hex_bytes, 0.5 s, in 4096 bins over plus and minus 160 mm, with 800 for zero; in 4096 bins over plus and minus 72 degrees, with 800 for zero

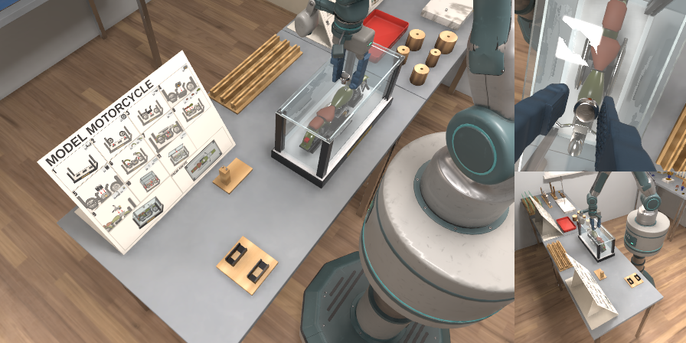R 192 742 776, 1 100 -3, -78 3 63, 37. Base. Camera 1706, -2 83 55, 100 2 0

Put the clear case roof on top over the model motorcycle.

83D78C4E6800800800808800800800
